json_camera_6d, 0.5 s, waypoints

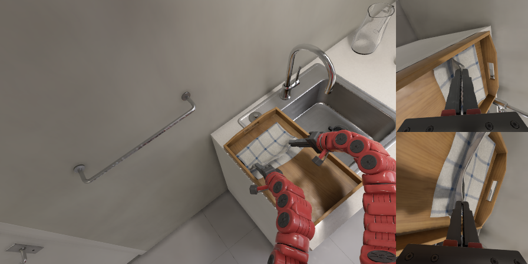R 388 46 994, -42 7 90, -68 -68 -27, 2. L 241 140 977, -15 -20 97, -38 -89 -24, 3. Camera 1924, -20 -49 -85
{"right": {"position": [0.388, 0.046, 0.994], "rotation": [-0.594, 0.734, -0.330, -0.685, -0.676, -0.271], "gripper": 0.002}, "left": {"position": [0.241, 0.140, 0.977], "rotation": [-0.913, 0.404, -0.058, -0.380, -0.892, -0.245], "gripper": 0.003}}

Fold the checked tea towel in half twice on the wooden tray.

{"right": {"position": [0.347, -0.012, 0.964], "rotation": [-0.587, 0.751, -0.302, -0.652, -0.660, -0.373], "gripper": 0.000}, "left": {"position": [0.196, 0.073, 0.960], "rotation": [-0.910, 0.411, -0.054, -0.369, -0.863, -0.345], "gripper": 0.000}}
